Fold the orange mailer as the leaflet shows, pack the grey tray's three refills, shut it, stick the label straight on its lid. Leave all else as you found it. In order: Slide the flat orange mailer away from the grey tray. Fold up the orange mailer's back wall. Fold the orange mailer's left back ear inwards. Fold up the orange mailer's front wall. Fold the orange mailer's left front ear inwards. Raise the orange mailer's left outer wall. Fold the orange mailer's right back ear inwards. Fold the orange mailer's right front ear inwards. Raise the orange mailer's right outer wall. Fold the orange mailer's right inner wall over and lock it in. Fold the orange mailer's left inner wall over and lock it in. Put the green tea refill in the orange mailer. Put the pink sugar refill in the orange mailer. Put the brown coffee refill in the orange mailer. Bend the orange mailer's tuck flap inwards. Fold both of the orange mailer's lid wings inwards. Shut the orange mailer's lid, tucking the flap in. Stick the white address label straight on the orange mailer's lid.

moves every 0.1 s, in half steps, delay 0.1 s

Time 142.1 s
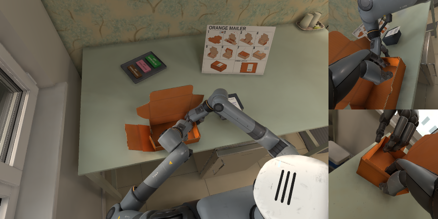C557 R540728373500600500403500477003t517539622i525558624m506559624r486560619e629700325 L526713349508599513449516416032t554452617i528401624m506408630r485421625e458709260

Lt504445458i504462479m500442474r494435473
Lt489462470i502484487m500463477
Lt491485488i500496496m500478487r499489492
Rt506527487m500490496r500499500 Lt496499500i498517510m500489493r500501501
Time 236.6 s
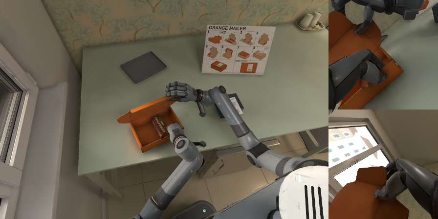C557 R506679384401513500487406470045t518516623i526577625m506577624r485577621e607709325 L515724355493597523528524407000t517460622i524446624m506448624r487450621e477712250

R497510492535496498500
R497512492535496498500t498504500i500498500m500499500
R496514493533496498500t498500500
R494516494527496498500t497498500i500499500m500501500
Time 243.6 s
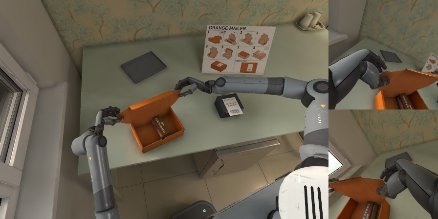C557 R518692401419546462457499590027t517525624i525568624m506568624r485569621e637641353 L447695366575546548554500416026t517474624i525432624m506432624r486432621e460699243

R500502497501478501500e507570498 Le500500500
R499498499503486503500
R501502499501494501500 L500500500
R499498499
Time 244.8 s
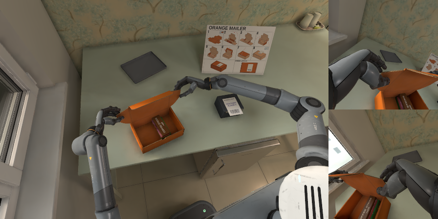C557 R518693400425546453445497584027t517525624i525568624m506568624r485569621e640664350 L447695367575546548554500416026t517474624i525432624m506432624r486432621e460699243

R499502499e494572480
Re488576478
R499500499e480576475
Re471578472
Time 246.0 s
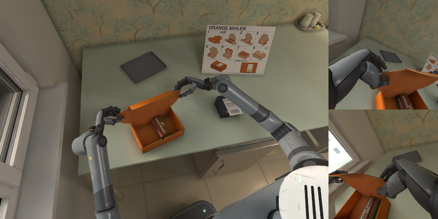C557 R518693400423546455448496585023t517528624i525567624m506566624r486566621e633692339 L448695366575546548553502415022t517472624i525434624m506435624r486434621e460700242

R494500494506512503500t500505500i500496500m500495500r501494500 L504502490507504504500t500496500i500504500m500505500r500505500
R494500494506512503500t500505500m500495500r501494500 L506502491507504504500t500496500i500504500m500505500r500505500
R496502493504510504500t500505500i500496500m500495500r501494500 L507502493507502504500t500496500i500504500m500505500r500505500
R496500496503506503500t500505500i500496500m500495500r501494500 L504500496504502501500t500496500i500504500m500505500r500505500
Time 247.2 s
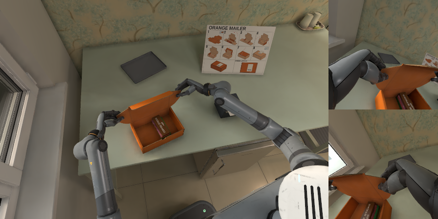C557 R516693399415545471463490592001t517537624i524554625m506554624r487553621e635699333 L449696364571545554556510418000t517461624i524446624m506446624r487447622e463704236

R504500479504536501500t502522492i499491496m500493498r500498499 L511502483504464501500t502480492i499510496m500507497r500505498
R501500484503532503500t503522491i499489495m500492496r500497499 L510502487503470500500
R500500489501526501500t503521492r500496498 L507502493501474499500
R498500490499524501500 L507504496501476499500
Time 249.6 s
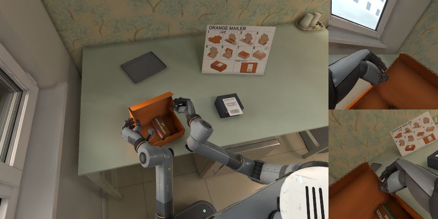C557 R511693380421545541546500589013t517534625i525566626m506560626r487554620e609718309 L467695358513545588599501486010t518467624i525437626m506442625r487448621e500722236

R480504489499478499500t500501498i499492497m500499498r500503501 L519508513499522499500t499500499i500504498m500497499r499492500
R480502492499478499500t500496498i499494497m500504499r499507501 L517506514499522499500t499504498i500502497m500492499r499491500
R483500495500482500500t500494499i500497497m500505500r499508500 L516506513499518499500t499505499i500503497m500495500r499492500
R491502497500490500500t500494500 L510500507497512500500t500505500
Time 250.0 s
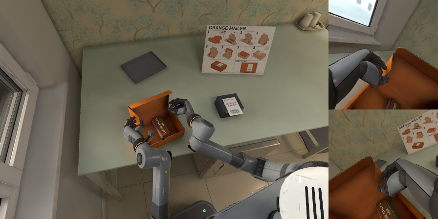C557 R507693378416545530534500594016t517532623i525565624m506562624r486561621e611717310 L471696359524545586596500473018t517470623i525434624m506436624r486438621e495721234

R500502500500494500500t500496501i500503499m500504501 L503502500499508501500i500499499m500497501r500495500
R520508505499486501500t500498501i500504500m500502500r500502500 L486508489500514500500i500499500
R538514515499476501500t500497500i501506501m500503500r500503500 L467514479500524500500t500502500i500497500m500497500r500497500
R547512521499470501500t500497500i501506501m500503500e584486517 L457508475501530499500i500497501
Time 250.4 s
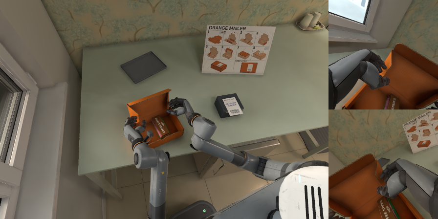C557 R509695378413545522525500597026t517526624i526569623m506567624r486567620e618717311 L470697358532545583593500464026t517475623i525432623m506432625r486432621e489719229

R546504525500468503500t500496500i501506501m500504500r500504500e587474526 L454500478504532499500t500504500i500495501m500496500r500496500
R543498531500466506500t500496500i500505501m500504500r500504500e587462534 L452496484504534499500i500496501
R541498535500464506500t500496500i500503501m500504500r500504500e587448543 L450494491504538496500t500504500m500497500r500497500
R534496536500462506500t500496500i500500501m500503500r500504500e581434554 L453494496504540496500t500504500i500498500m500497500r500497500
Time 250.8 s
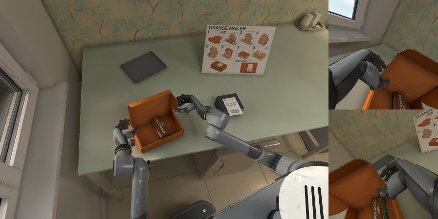C557 R518695383410543501501500600036t517522623i526576624m506572624r485572621e636709319 L461698354552543574582500442034t517478623i526427624m506428625r485428621e470707219

R529496536499462507500i500498500m500502500e574418561 L458494501504538496500
R516496535499462507500t500499500e560400570 L463496509503536494500i500499500m500498500
R507498532497464506500e543384576 L469494515503536494500
R500498528499470504500e525382572 L478494517503530497500
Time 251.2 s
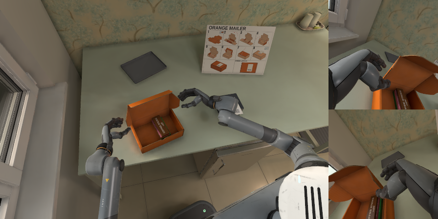C557 R522694389411538475472500596040t517519623i526575624m506575625r485575621e649689333 L452697354572539558563500422039t517481623i526426624m506425625r485425621e454690220

R499500530499478501500 L486496517503524497500
R497498525499482501500 L492498517501522496500
R497496514499488501500 L496498510500516497500
Re496480510 L499498504500506500500
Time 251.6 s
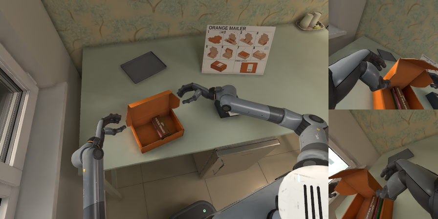C557 R522694394416536460457499590040t517519623i526575624m506575625r485575621e649673343 L449696357582536545548500412040t517481623i526425624m506425625r485425621e453691230

L501500499
hold
hold
hold
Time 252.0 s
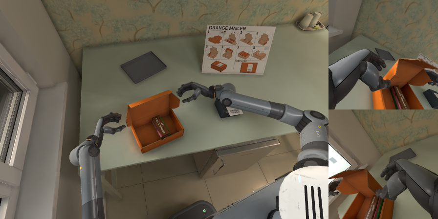C557 R522694394416536459456500590040t517519623i526575624m506575625r485575621e649671343 L450696357582536544547500412040t517481623i526425624m506425625r485425621e453691230

hold
R499500501
hold
hold
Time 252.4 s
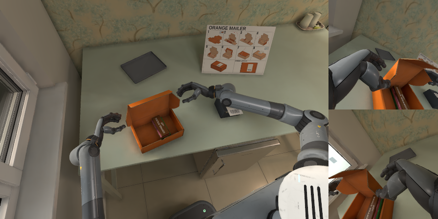C557 R522694394416536459456500590040t517519623i526575624m506575625r485575621e649671343 L449696357582536544547500412040t517481623i526425624m506425625r485425621e453691230

R487502507496492507500t500499500i500501500m500501500r500501500 L500500517503510491500t500501500i500499500m500499500r500498500
R472502514492484514500t500497500i500503500m500503500r500503500 L502500533507520482500t500503500i500497500m500497500r500497500
R465502516489482517500t500495500i500505500m500505500r500505500 L502502541508522480500t500505500i500495500m500495500r500495500
R470502516489484514500t500497500i500502500m500502500r500502500 L502502538505520483500t500503500i500497500m500498500r500498500
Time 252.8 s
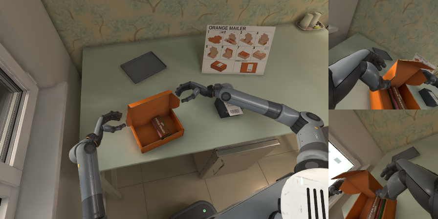C557 R518693395417529452450500586043t517517623i526576624m506577625r485577621e641680344 L450696361589528537539499408043t517483623i526424624m506423625r485423621e454693241

R478500512492488511500t500494500i500505500m500505500r500505500 L502500527504516487500t500505500i500495500m500495500r500495500
R482496504494490511500t500498500i500502500m500502500r500502500 L507498518506512489500t500502500i500498500m500498500r500498500
R480498489493488513500t500495500i500505500m500505500r500504500 L520498511505512486500t500505500i500496500m500496500r500495500
R476502479490486516500t500498500i500502500m500502500r500501500 L528500508504514484500i500498500m500498500r500498500
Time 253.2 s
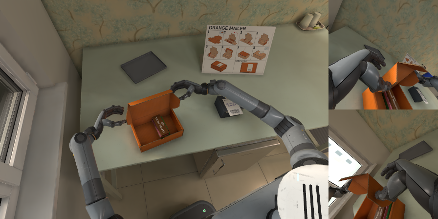C557 R513693397420518443442500581052t517513623i527581624m506581625r484581621e631687344 L451696366595517528528500404053t516488623i527419624m506419625r484419621e456693252

R474504481489486514500t500498500 L528504508503514483500t501502501
R479504485490488510500t500502500i500497500m500497500r500498500 L523504508503512486500t501499500i500502500m500502500r500503500
R483502486492490509500t500506500m500499500 L518502504503510489500t501492500i500503500m500502500r501506500
R489500486493492510500t501511500i500495500m500498500r500495500 L517500500503508489500t500490500i500504500
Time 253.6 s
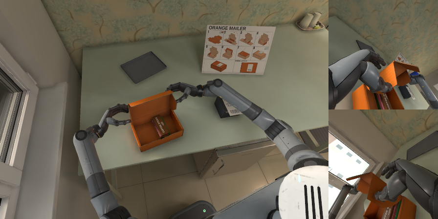C557 R509693393425506434434501575053t517512623i527581624m506582625r484582621e623691342 L457696368598506518518500402056t517491624i527418624m506418625r484419621e459694257

R490500487493494507500t501517498i499492499m500496499 L516500498501506490500t500491500
R493500490496496504500t501517497i499491499m500494499r500495500 L511500500500504494500t500493500i500504500m500502500r500503500
R496500493t501517497i499490499m500493499 L508500500t500494499i500504500m500504499r500504500
R497500494499498501500t501509498i500493499r500495500 L507500498t501493499i500505500m500504499r500502500
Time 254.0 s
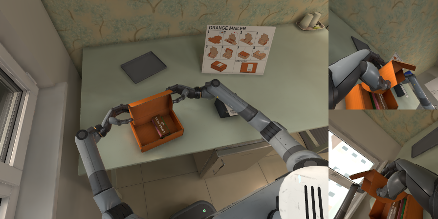C557 R507693391428500431431501572032t517527622i526574624m506577624r485577621e621692342 L459696368599500514514499401044t517482624i526422624m506420625r485424621e460695259

Rt500502500i500495500m500496500r501493500 L506500497t501492499i500505500m500505500
R499500496500500500500t500496501i500498500r501493500 Lt501491499i500505499m500504500r500501500
R500500497t500497501 Lt501491499i500506499m500504500
Rr500501500 Lt500491498i499507499m500505499
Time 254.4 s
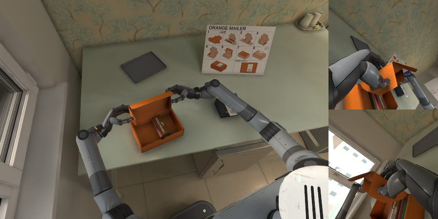C557 R507693390428500430430501572027t517528622i526570624m506572624r485570621e621693342 L460696367599500514514499401032t517475623i526427624m506425624r485425621e460695258

Rr500499500 Lt500495499i500505500r500501500
Rt500499501i500501501m500500501 Lt500499500i500503500m500503500
Rr500499500 Lt500501501
Rt500498500 Lt500502501i500501500m500501501
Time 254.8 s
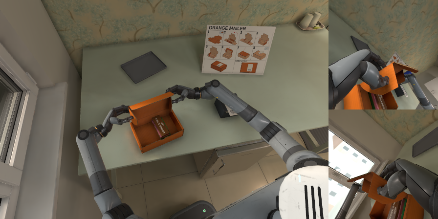C557 R507693390428500430430501572029t516526623i526571624m506572624r485570621e621693342 L460696367599500514514499401026t517472622i526430624m506429624r485426621e460695258

R503500494509500503500 L503502494507502504500
R506500489514502505500t500496500i500501500r500503500 L507502490514502508500t500502500i500499500
R507502484518502507500t501493501i500504500m500503500r500505500 L508502489517500508500t500506501i500496501m500496500r500499500
R508502483518502507500t501492501 L508502486519500510500
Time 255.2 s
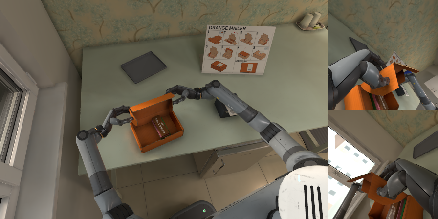C557 R508694389428503431431494572032t516524623i526571625m506572625r485571621e622695340 L461696366599503514513506401027t517474623i526430624m506430625r485426621e461696257

R508502480524498507500t501493501r500503500 L510504481520500514500t499507501i500496500
R508506480528496505500t500495500e507506493 L511506480523500517500t499506500r500499500
R507506479533494504500 L511508477524500518500t499506500
R508508477533494504500t499499500 L511508477526498519500i500499500
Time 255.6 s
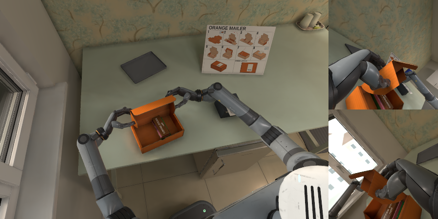C557 R509695385428512431431477568043t517516624i526575625m506575625r485575621e624696338 L463697362598511515512523403039t517481624i526425625m506426625r485425621e462699254

R508508477534496505500 L511510477526498519500e505514477
R508510477534496505500t499502500 L511512477526498519500
R507510479533496504500i500499500 L510512479526498517500i500501500
R507512479533498504500t500503500 L511514480526496517500t501500500
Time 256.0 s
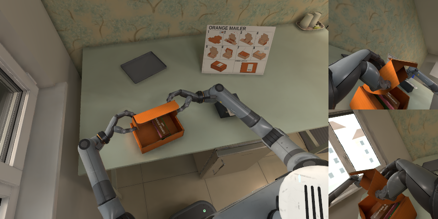C557 R511697381430527434430459558044t517515624i526576625m506575625r485575621e625699336 L465700358595522520509542410042t516484624i526424625m506425625r485425621e464703250

R507514479533498504500t500503500i500498500 L510516481524496518500t500499500
R507514479533498504500t500504500 L508518480524496518500i500502500
R507514482534498505500 L507518482526498517500t500498500
R505516483534498505500t500504499i500498499 L505518483526496517500
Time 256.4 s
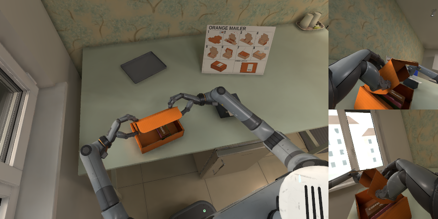C557 R513701377429540442431444545042t516517624i526575625m506575625r485575621e627701333 L467704354591530527504559420042t517483624i526424625m506425625r485425621e468706246

R505518483533500504500 L505520483526496517500
R505520483534500502500e515506487 L505520483526496517500t500498500i500502500
R507520484533500504500i500498500 L504522484526496517500i500503500
R505518486531500505500t501502500 L503522486524496515500t500498500
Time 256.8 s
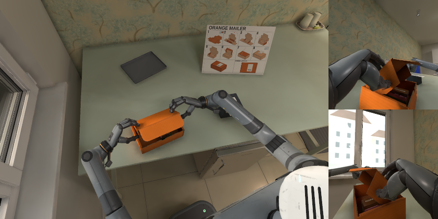C557 R515705374428551453433432529040t516519623i526575624m506575625r485575621e629703330 L468708351586536536498574433041t517482624i526424625m506425625r485425621e472710244

R503514491520500503500 L500514492516498510500t500498499
R499506496508500500500i500497500 L500506497t500498499i500503499
hold
Lt500498500i500503499
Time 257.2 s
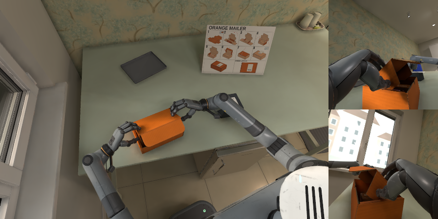C557 R515707373427555460435427521039t517519623i526575624m506575625r485575621e630705328 L468710350583537541494580440040t517481623i526425625m506425625r485425621e473711244

Rt501501500
R499498501503496494500 L497498500497504506500
R500496503506490489500 L496496501494508511500
R499496504507488484500 L496496501493512516500
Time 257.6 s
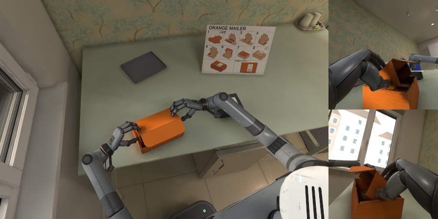C557 R516707373430558459431430517039t517519623i526574624m506575625r485575621e630703330 L468710349583541538489578438038t517480623i526426624m506425625r485425621e471709245

R499496504507490484500 L493494502493510516500t500502500i500499500m500497500r500498500
R500498503506494489500 L473484493490504513500t500509500i501493500m500492500r499492500
Rt499500500i500499500 L452474484487496510500t500515500i501485500m500487500r499487500
Rt499499500 L450468479483488512500t500518500i502482500m500484500r499484500e466474466
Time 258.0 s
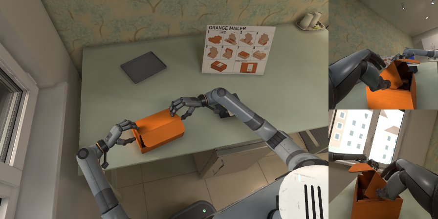C557 R516706374437565458425435511039t517520623i526574625m506575625r485575621e629699334 L462707348580552532480572433053t517487623i527419624m506418625r484418621e466705245

R501500499 L463466481476482516500t500519500i502482500m500482500r499485500
L477466486472482517500t500516500i501485500m500484500r499484500
L489462494473480516500
L507464507473480516500
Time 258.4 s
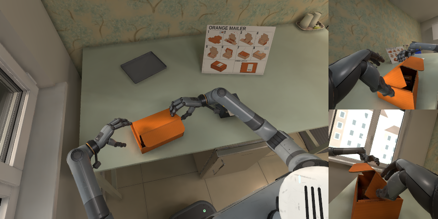C557 R516706373437565458425435511039t517519623i526575625m506575625r485575621e629699334 L455701345569566530483555419094t516508623i529397625m506398625r482398621e459699236

L524468512473480516500
L534472517473480516500
L540474516473480516500
L541474518473482516500
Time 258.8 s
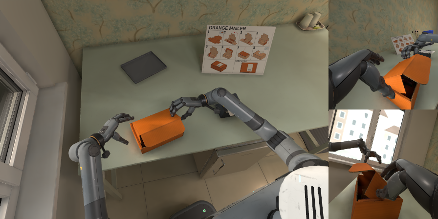C557 R516706373437565458425435511039t517519623i526575625m506575625r485575621e629699334 L461695348556579524490536407095t517509623i529397625m506397625r482397621e453692232

Ri500499501 L540478516473482516500
L541478518473480516500
R500500500 L543480519473480516500
Ri500498500 L543484519473480516500
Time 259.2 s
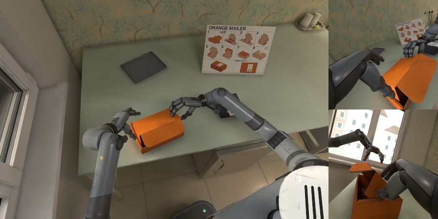C557 R516706374437565458425435511040t517519623i526575626m506575625r485575621e629699334 L470691351543589514500515401095t517509623i529397625m506397625r482397621e448683236

Ri500498499 L544488518473480516500
L538492515478482514500
L523496508489490509500
hold
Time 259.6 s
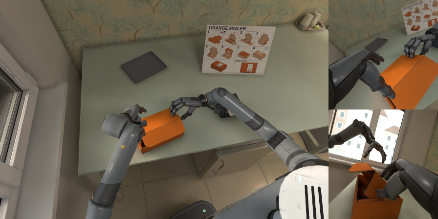C557 R516706374437565458425435511040t517519623i526575625m506575625r485575621e629699334 L477689354533594504511501401095t517509623i529397625m506397625r482397621e446678245

hold
hold
L514500505490494504500t500493500i499506500m500504499r500505500
L530500512480486512500t500501500i500501500m500500499r500501500
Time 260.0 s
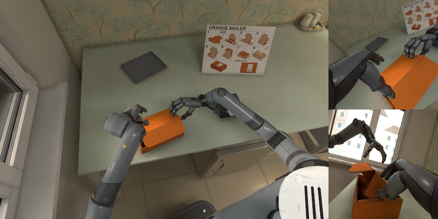C557 R515706373437565458425435511039t517519623i526574625m506575625r485575621e629699334 L478690354532595502513498401093t517508623i529399625m506398625r482398621e446677246

L538500515478484514500t500502500i500498500m500499500r500499500
R500502500500498500500 L538502515476484513500
L538504515475482514500
R499500499 L543506516473482516500
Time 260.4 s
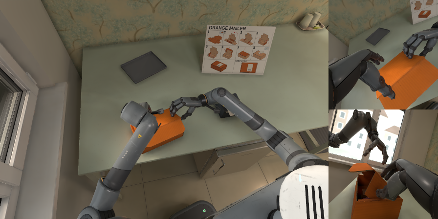C557 R516706373437565457425435511040t517519623i526575625m506575625r485575621e629699334 L485690357522597488526482405096t517510623i529397624m506397625r482397621e448673260

L543508516473482516500
L544516515475482514500
L541540507483488512500
L534562497490494507500t500499500i500501500m500501500r500501500
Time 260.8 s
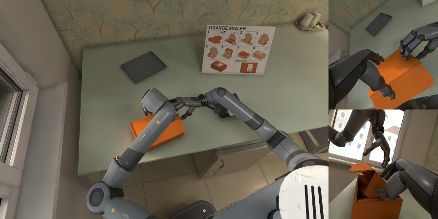C557 R516707374437565457425435511040t517519623i526575625m506575625r485575621e629699334 L494695360514595474540470413096t517510623i529397624m506397625r482397621e454670274

Ri500499499 L521558487500496506500
R499496504501500499500 L510536487510500504500i500501500
R502480533511494491500 L503518491513500504500m500501500
R499466561522490483500 L501508496510500504500t500499501i500501500m500502500r500501500
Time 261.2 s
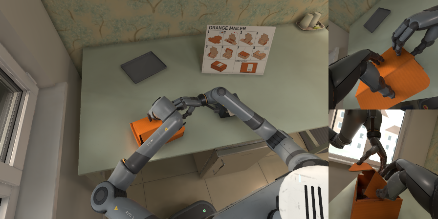C557 R516705376440568458423436507039t517519623i526574624m506575625r485575621e627697337 L497703357511597478542475413094t517509623i529398625m506397625r482398621e454675272

R477478572528486480500i500500501 L501508499509500506500
R451506567528486480500 L500508500509500506500t500497501i500502500m500502500r500502500
R436526555528486480500 L497506500509500503500t501498500m500500501r500502500
R431534542529488478500 L497504500509500503500t501493502i500504501m500501500r501506500
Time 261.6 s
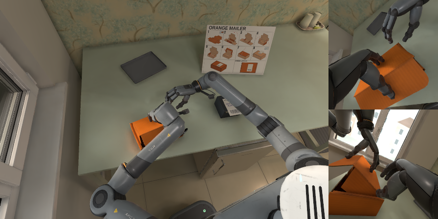C557 R508705391454583468415448487039t517519623i526574625m506575625r485575621e610684347 L497705357508598484543482411092t516509623i528400625m506399625r483400621e453676270

R431542525529488478500 L499504499509500503500
R434550511529486478500 L501504499507500504500t500491502i500504501m500503500r500505500
R436556497529486478500 L500506500507500504500
R443556487528488480500 L499506501510500504500
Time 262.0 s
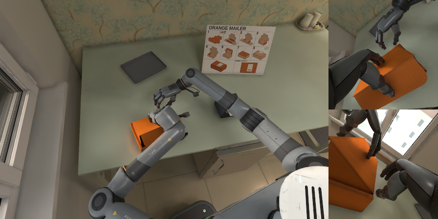C557 R494716394470594483411467469039t517519623i526574625m506575625r485575621e589674348 L497705357505599489543488411086t517504624i528403625m506401625r483406621e453677268

R462542476520494488500 L499506501510500504500
R483524472 L499506501507500504500m500501500r500501500
R498512482 L500506503509500506500
L500508506513500507500i500501500
